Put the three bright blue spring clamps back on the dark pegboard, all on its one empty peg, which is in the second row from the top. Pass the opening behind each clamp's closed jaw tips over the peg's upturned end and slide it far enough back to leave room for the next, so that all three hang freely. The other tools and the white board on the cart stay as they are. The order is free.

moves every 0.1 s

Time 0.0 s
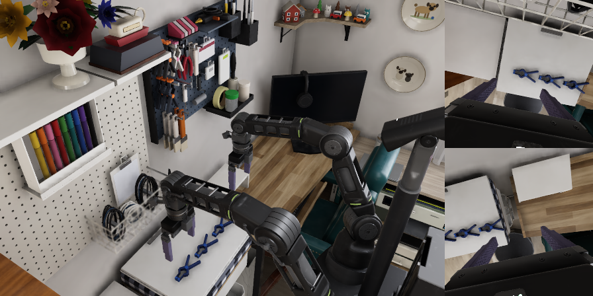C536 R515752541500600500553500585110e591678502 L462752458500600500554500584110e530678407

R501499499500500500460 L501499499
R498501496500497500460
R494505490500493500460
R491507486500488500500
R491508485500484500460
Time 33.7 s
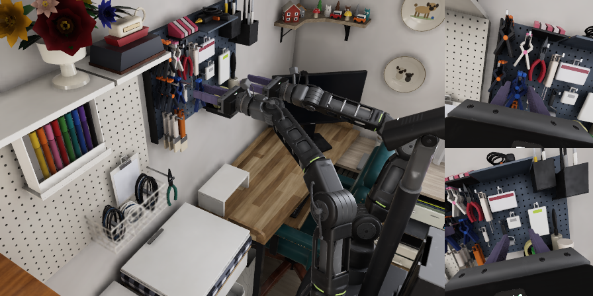C536 R518657574416500554554498584050e647676497 L477646533415501553553501585043e567674423

L496499500501501501500
hold
hold
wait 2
L500499497
L500498496
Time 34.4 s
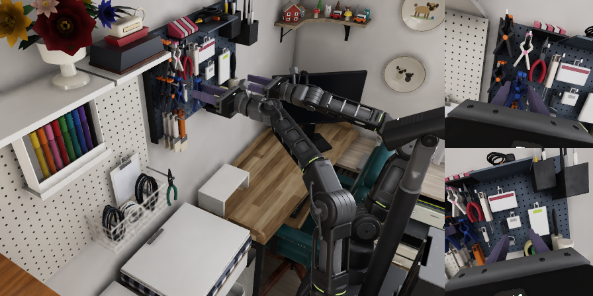C536 R518657574416500554554498584050e647676497 L477646533416500554554501584043e567674424

hold
hold
hold
L495500502
L489500506
L485500508
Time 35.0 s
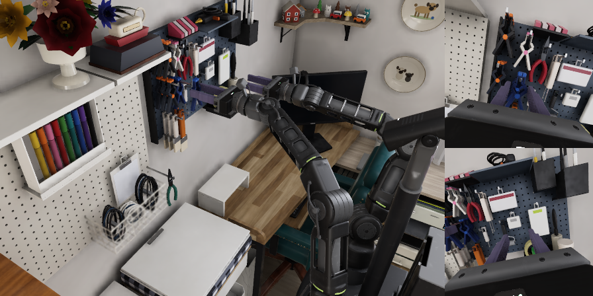C536 R518657574416500554554498584050e648676497 L474646534415500553553501585043e565675426

L484499508
L485499508
L485499507
L487502506
L490506505
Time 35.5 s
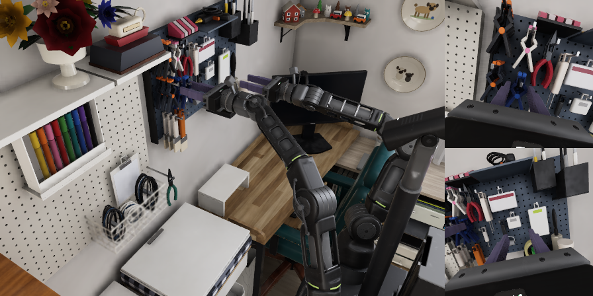C536 R518657574416500554554498584050e648676497 L465647540415501553553501585043e558680433

L495507502
L498505499
L500503498
hold
hold
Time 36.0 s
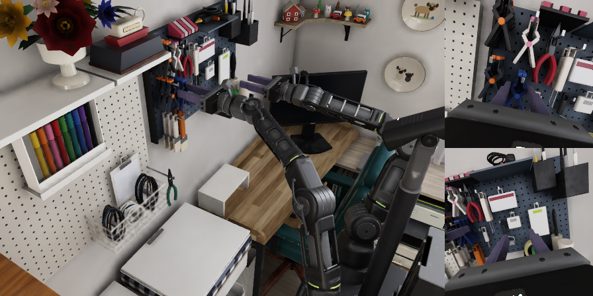C536 R518657574416500554554498584050e648676497 L464650541416500554554501584043e558680434

hold
L501499498500500500510
L501498498500500500507
hold
hold
hold
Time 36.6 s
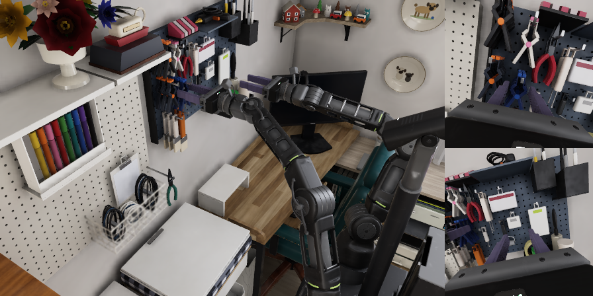C536 R518657574416500554554498584050e648676497 L464650541416500554554501584050e558680434

L500499497
L505499494
L514499489
L524498484
L531499480
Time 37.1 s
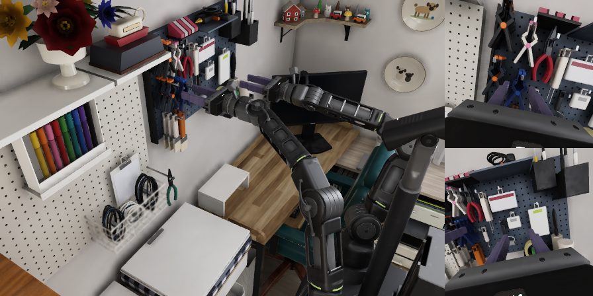C536 R518657574416500554554498584050e648676497 L469649537416500554554501584050e563677429

L534500478
L533500477
L529500479
L523500483
L514499489
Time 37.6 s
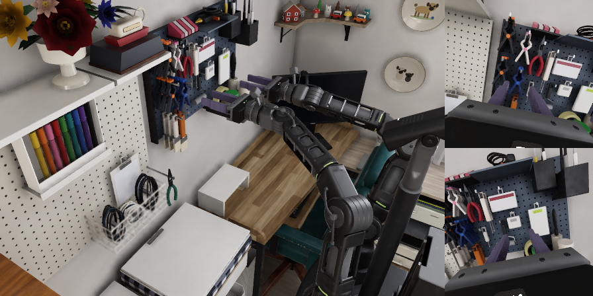C536 R518657574416500554554498584050e647676497 L486650527416500554554501584050e575671415

L506499495
hold
hold
hold
hold
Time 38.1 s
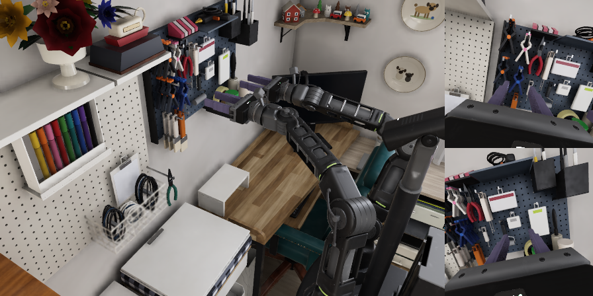C536 R518657574416500554554498584050e647676497 L487650526416500554554501584050e576671413

hold
hold
hold
hold
hold
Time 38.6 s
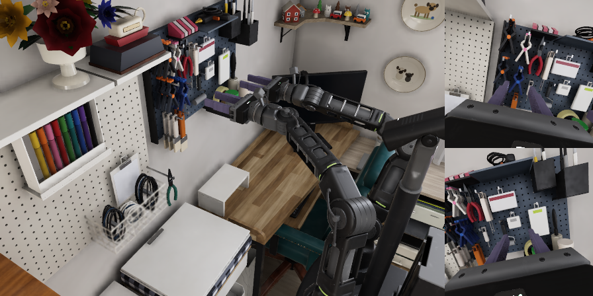C536 R518657574416500554554498584050e647676497 L487650526416500554554501584050e576671414

done
